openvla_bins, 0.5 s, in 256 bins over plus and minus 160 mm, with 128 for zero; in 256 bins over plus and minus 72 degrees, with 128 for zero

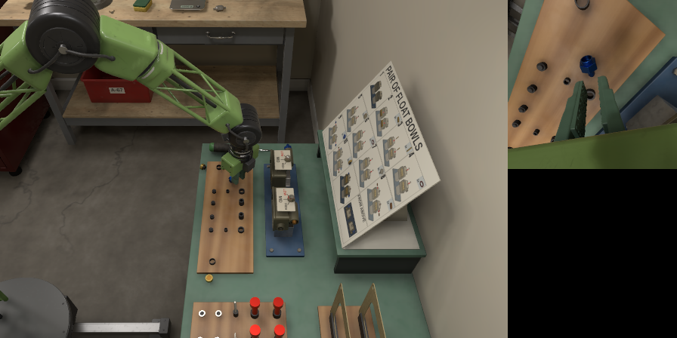R -49 35 1244, -9 61 79, 67 -55 50, 18. Base. Camera 1866, 1 -67 -75

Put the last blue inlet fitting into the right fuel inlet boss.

126 139 144 128 127 127 44 128 128 128
